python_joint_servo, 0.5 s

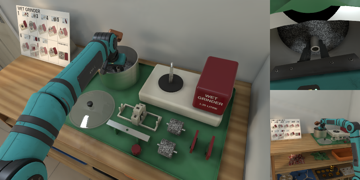R joints -29 17 83 0 61 0, 795 410 51, 29 16 -94, -49 87 0, 25. Base. Camera 383 -163 667, 43 50 -75, 67 -74 -10
arm.servo_j([-0.510, 0.294, 1.450, -0.003, 1.059, 0.000])
arm.gripper.move(0.025)
base.move(0.000, 0.000, 0.000)

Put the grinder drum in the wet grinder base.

arm.servo_j([-0.489, 0.279, 1.391, 0.002, 1.135, -0.009])
arm.gripper.move(0.000)
